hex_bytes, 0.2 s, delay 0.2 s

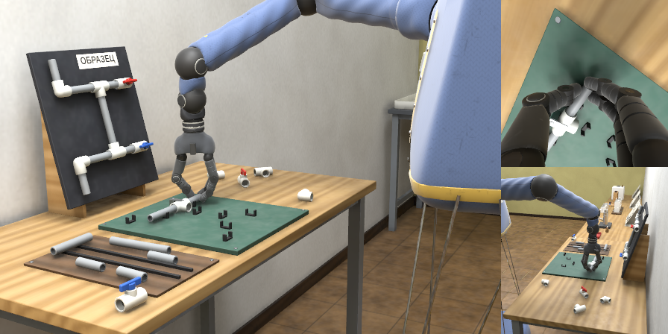R -154 480 1829, 2 100 3, 100 -2 -2, 7, tips 0 -17 176, 15 8 176, -15 17 178. Base. Camera 514, 0 22 98, 100 1 0

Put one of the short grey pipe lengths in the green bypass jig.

7D87E6807800800800FFF8008008008008008008007EF7FD800800800
